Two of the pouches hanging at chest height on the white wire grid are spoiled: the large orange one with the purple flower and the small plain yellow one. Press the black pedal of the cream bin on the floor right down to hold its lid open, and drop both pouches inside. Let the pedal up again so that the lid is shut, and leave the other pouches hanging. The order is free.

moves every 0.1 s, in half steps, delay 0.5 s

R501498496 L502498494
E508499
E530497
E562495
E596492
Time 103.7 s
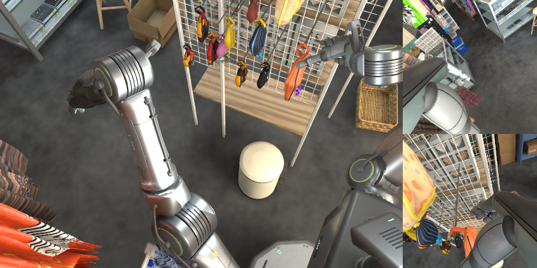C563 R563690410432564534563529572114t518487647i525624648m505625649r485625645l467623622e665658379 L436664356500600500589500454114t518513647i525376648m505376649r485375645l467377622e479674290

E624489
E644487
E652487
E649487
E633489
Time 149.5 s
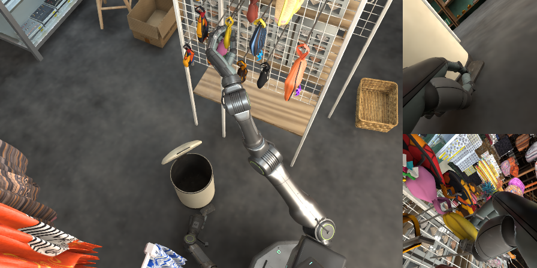C563 R506722461538466586408494539005t519545648i524567649m505568648r486569644l468566630e540811382 L460999377503596529473529408000t539407613i534369645m506452576r489455570l474455565e492964279

R419598455494496513500
R422610462494496513500 Li498520505
R426616463493496514500
R434618463492498512500
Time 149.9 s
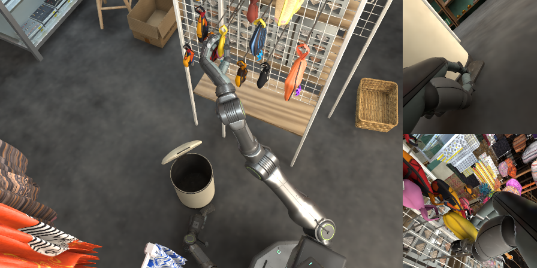C563 R498724451538467587408493537005t519545648i524567649m505568648r486569644l468566630e533815379 L460999377503596529473529408000t539407613i534369645m506452576r489455570l474455565e492964279

R438622463492498512500
R445626463492496512500
R451628462491496513500
R455630463491496513500
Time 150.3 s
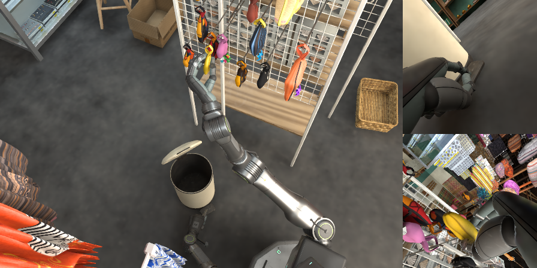C563 R485741444537472589407488535005t519545648i524567649m505568648r486569644l468566630e521831381 L460999377503596529473529408000t539407613i534369645m506452576r489455570l474455565e492964279

R460630463492496512500 Li499519504
R464632464491494510500
R469632464491494510500
R471632464491494510500
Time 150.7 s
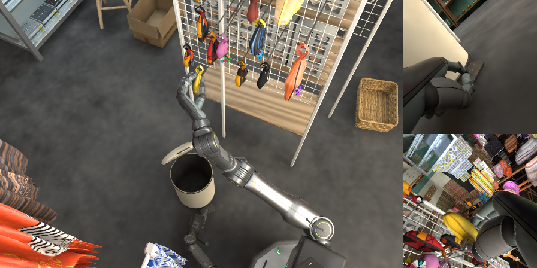C563 R476760439536478591407483533005t519545648i524567649m505568648r486569644l468566630e512849383 L460999377503596529473529408000t539407613i534370645m506452576r489455570l474455565e492964279

R474634463491494510500 Li499520505
R477636463491494510500
R480636465491492510500
R483636464489492509500 Li499521506
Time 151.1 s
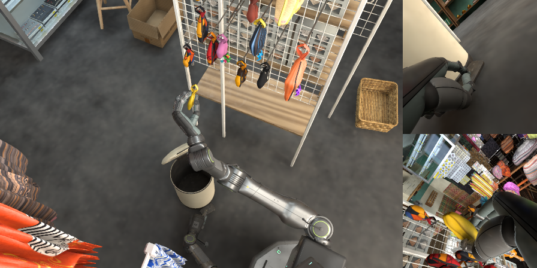C563 R469781433534484593407479530005t519545648i524567649m505568648r486569644l468566630e506868383 L460999377503596529473529408000t539407613i534369644m506452576r489455570l474455565e492964279

R485636466489490509500t499514496i500491497
R487636465489490509500
R487636465489490509500 Li499520505
R491636467487490508500
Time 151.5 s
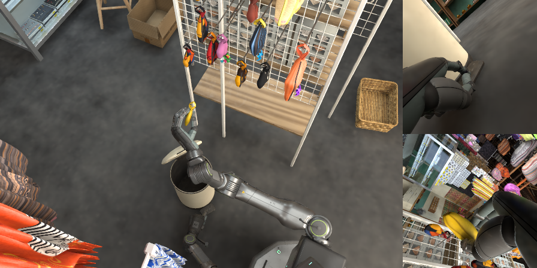C563 R465803427530490595407475527005t519545648i524567649m505568648r486569644l468566630e503887380 L460999377503596529473529408000t539407613i534369644m506452576r489455570l474455565e492964279

R491636470487490508500
R493638471486488507500
R495638472486488507500
R493638474486488507500
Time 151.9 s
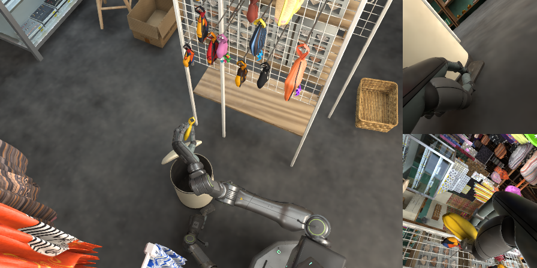C563 R463822423525496597407472523005t518544648i525566649m505568648r486569644l468566630e502902377 L460999377503596529473529408000t539407613i534369644m506452576r489455570l474455565e492964279

R495636475486488507500
R496636478484488506500
R496636481484488506500 Li498519505
R495638482482488505500
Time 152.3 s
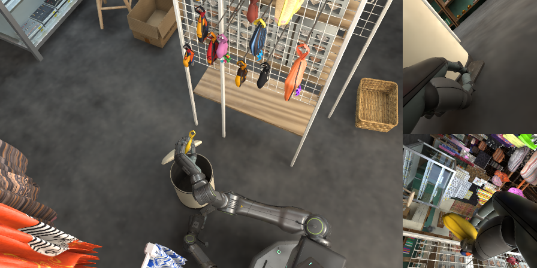C563 R461847417518504598407469518005t518545648i525566649m505568648r486569644l468566630e505926369 L460999377503596529473529408000t539407613i534370644m506452576r489455570l474455565e492964279

R493638486482488505500
R493638488482488505500
R490638493482488505500
R489640498482486505500
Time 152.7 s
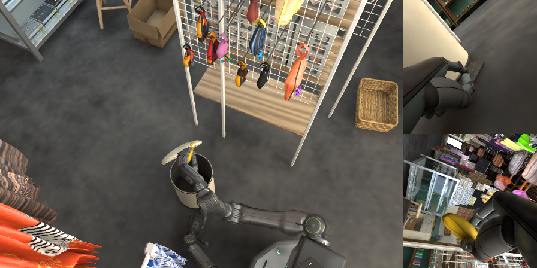C563 R460866414511512599407467514005t518545648i525566649m505568648r486569644l468566630e509940363 L460999377503596529473529408000t539407613i534370644m506452576r489455570l474455565e492964279

R485638504483486503500
R483638510486486503500
R478636519486486503500 Li499519505
R476636525486484503500
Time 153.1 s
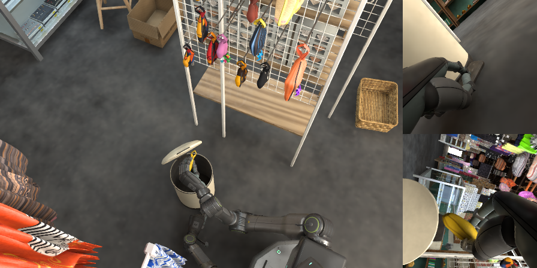C563 R458892412503522597407465511005t518545648i525566649m505568648r486569644l468566630e520959353 L460999377503596529473529408000t539407613i534370644m506452576r489455570l474455565e492964279

R474630531487484501500
R474624535487484501500
R475612537487484501500
R475602537487486501500
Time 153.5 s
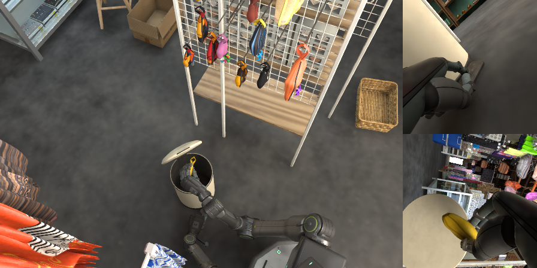C563 R455914413495530595407464507005t518545648i525566649m505568648r486569644l468566630e531971349 L460999377503596529473529408000t539407613i534370644m506452576r489455570l474455565e492964279

R477592535490486501500
R478582533490488501500
R482572531492488502500 Li500519506
R485558526492490502500
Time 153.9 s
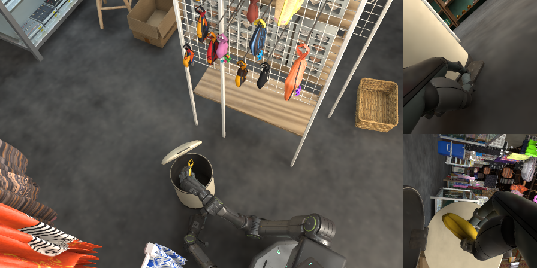C563 R450934418487537592407464501005t518545648i525566649m505568648r486569644l468566630e541978353 L460999377503596529473529408000t539407613i534370644m506452576r489455570l474455565e492964279

R488546521492492502500
R490536515 Li499518505
R493520510 Li499517505
R497510505
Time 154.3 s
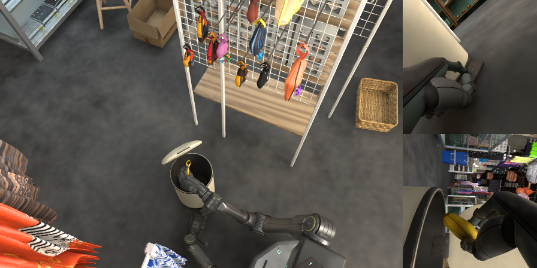C563 R446949423481542589407464497005t518545648i525566649m505568648r486569644l468566630e547981358 L460999377503596529473529408000t539407613i534369644m506452576r489455570l474455565e492964279

R499502502500498500500
Li499517504
Li499516504
Li499517504
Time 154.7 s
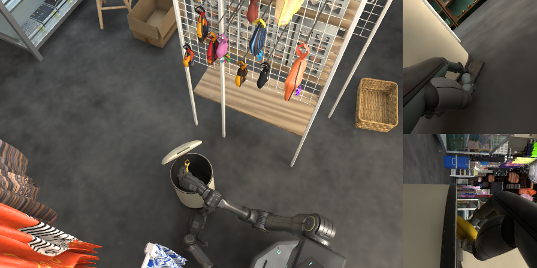C563 R444955426478544587407463495005t518545648i525566649m505568648r486569644l468566630e550982361 L460999377503596529473529408000t539407613i535369645m506452576r489455570l474455565e492964279

Rt499507497i500495498m500498499r499500500 Li499519505
Rt500499500i500499500m500499500r500499500
Ri500501500m500501500r500501500l500501500
hold
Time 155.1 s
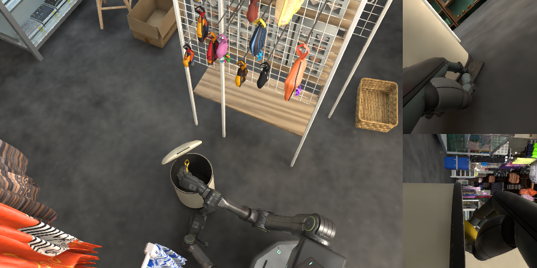C563 R444956426477545587407463495005t518545648i525566649m505568648r486569644l468566630e550982362 L460999377503596529473529408000t539407613i535369644m506452576r489455570l474455565e492964279

Rt500501500i500501500m500502500r500502500l500502500
Rt500500499i500501500m500502500r500502500l500502500
Rt500496500i500505500m500505500r500505500l500505500 Li498519505
Rt499490499i500510499m500508500r500509500l499511500
Rt499488500i500512500m500511501r500510500l500513500
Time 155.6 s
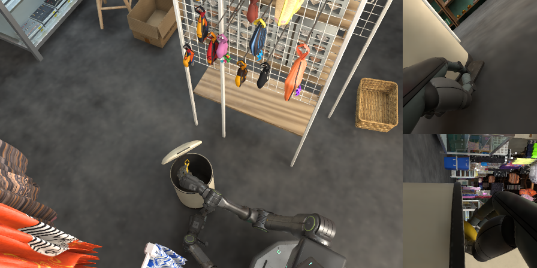C563 R444956426477545587407463495009t519542648i525567649m505569648r486569644l468566630e550982362 L460999377503596529473529408000t539407613i535369644m506452576r489455570l474455565e492964279

Rt500489500i500512501m500512501r500508500l501510500
Rt500490500i500510501m500512500r500512500l501512500
Rt500491500i500509500m500510500r500512501 Li499519505
Rm500505500r500508501l499511499
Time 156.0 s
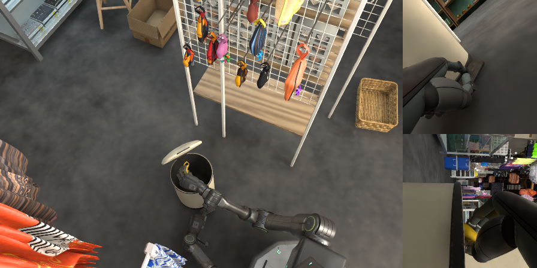C563 R444956426477544587407463495015t518539648i525571649m505573648r486574644l468571630e550982362 L460999377503596529473529408000t539407613i534369644m506452576r489455570l474455565e492964279

Rr500502500l499506500
Rm500499500r500499500l499503500
hold
hold
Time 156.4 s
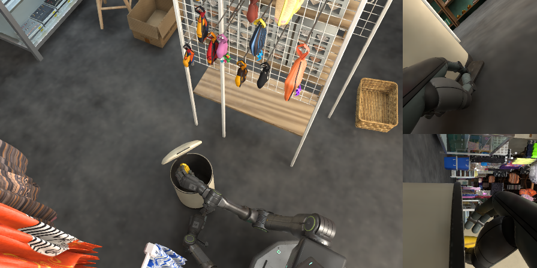C563 R444956426477544587407463495044t518525648i525586649m505588649r485588644l468587630e550982362 L460999377503596529473529408000t539407613i534369644m506452576r489455570l474455565e492964279

hold
hold
hold
R499500502
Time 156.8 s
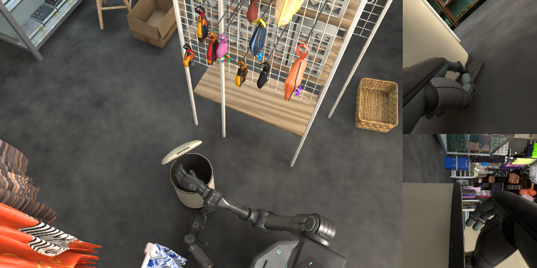C563 R444956426477545587407463495052t518521648i525590649m505591649r485592645l467594630e550982362 L460999377503596529473529408000t539407613i534369644m506452576r489455570l474455565e492964279

hold
hold
hold
hold
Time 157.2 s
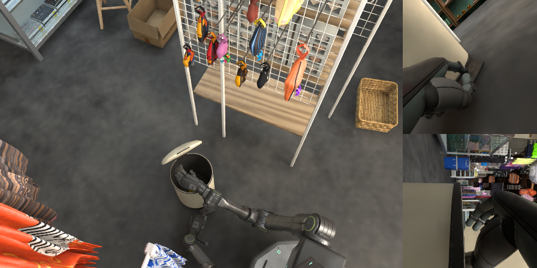C563 R444956426477545587407463495052t518521648i525590649m505591649r486592645l467594630e550982362 L460999377503596529473529408000t539407613i534369644m506452576r489455570l474455565e492964279

R501476488502502501500t500497500i500504500m500504500r500503500l500503500 Li499520505
R500450478504502501500t500493500i500507500m500507500r500507500l500506500
R501414462509504501500l500506500
R504390455512506501500
R505374450513506502500
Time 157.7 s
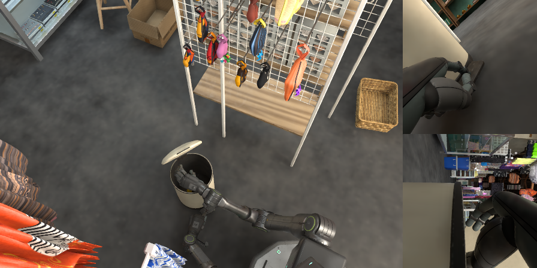C563 R444956427477545587407463495052t518521648i525590649m505591649r486592645l467594630e550982362 L460999377503596529473529408000t539407613i534369644m506452576r489455570l474455565e492964279

R505364450513508502500
R504362455512508501500
R505360457513508499500
R506358463513508499500
